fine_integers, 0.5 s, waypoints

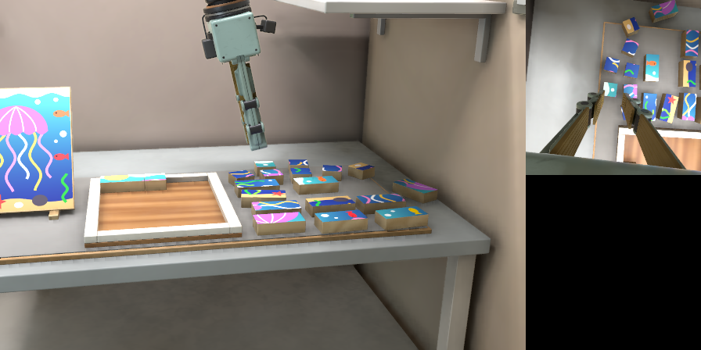R 941 -498 839, -2 -22 -97, -100 5 1, 44. Base. Camera -298 -250 1164, 93 -20 -31, -20 -98 2
94070,-49828,83865,20438,-21440,2152,4360,0,0,0

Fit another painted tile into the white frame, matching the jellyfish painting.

94917,-52305,81079,20160,-21289,2838,4360,-15,0,0
